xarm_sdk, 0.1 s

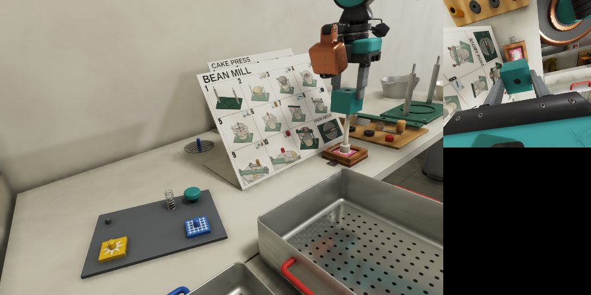R 388 -259 183, 0 0 -100, -51 86 0, 52. Camera 712 349 343, 0 -92 -40, -99 5 -11
arm.set_servo_cartesian([388.2, -258.8, 183.1, 180.0, 0.3, -149.6])
arm.set_gripper_position(398)

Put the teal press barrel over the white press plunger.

arm.set_servo_cartesian([379.4, -264.4, 152.8, 179.9, -0.1, -149.4])
arm.set_gripper_position(321)
